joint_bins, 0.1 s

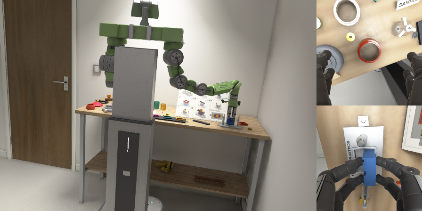R joints 60 20 43 40 46 -127 -14, 346 -658 73, 1 -1 -100, 100 -1 1, 17, tips 18 -16 146, 18 17 146, -18 17 146, -18 -16 146. L joints 3 -65 96 87 72 -153 132, 344 183 160, 5 -11 -99, -38 -92 9, 126, tips 18 74 147, 18 -74 147, -18 -74 147, -18 74 147. Torso joints 813. Base. Camera -1564 -412 544, 96 17 -22, 19 -98 8

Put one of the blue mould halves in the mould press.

128 128 128 128 128 128 128 37 128 126 129 128 131 129 128 131 128 128 126 129 128 128 128 128 128 128 128 255 128 128 128 128 128 128 128 128 128 128 128 128 128 128 128 128
